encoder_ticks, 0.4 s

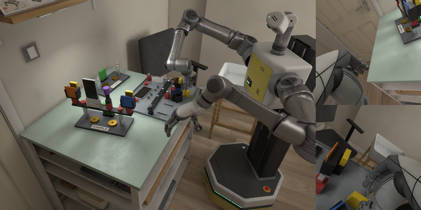R joints 104 50 -111 106 -64 94 15, 451 -195 83, 0 0 -100, -66 -75 0, 28, tips 15 29 134, 25 73 135, 7 72 135, -11 44 71. L joints 66 86 -48 127 72 -76 60, 604 340 233, 0 0 -100, -100 0 0, 104, tips 9 10 133, 25 -112 135, 6 -113 135, -11 -113 131. Torso joints 625. Base. Camera 785 998 872, -9 -79 -61, -99 12 0
3236,2620,787,3250,1320,3118,2217,28,15,29,134,25,73,135,7,72,135,-11,44,71,2795,3027,1500,3488,2872,1181,2729,104,9,10,133,25,-112,135,6,-113,135,-11,-113,131,625,0,0,2048

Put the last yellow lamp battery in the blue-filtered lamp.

3206,2601,780,3241,1298,3095,2225,28,15,28,134,25,73,135,7,73,135,-11,44,71,2795,3027,1500,3488,2872,1181,2729,104,9,10,133,25,-112,135,6,-113,135,-11,-113,131,625,0,0,2048
